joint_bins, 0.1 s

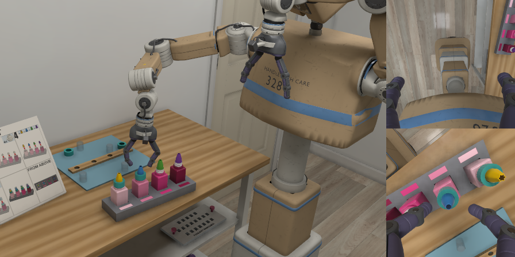R joints 68 50 -80 91 -79 -18 166, 398 -368 167, 8 -2 -100, 79 -61 7, 50, tips 0 -34 146, 0 33 146. L joints 155 -6 -110 89 -60 65 -78, 283 19 549, 0 0 -100, 0 -100 0, 126, tips 0 75 146, 0 -74 147. Torso joints 723. Base. Camera 1281 675 973, -66 -61 -44, -70 71 7

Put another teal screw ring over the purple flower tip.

128 135 130 140 131 121 127 102 128 128 128 128 128 128 128 128 128 128 128 128 128 255 128 128 128 128 128 128 128 128 128 128
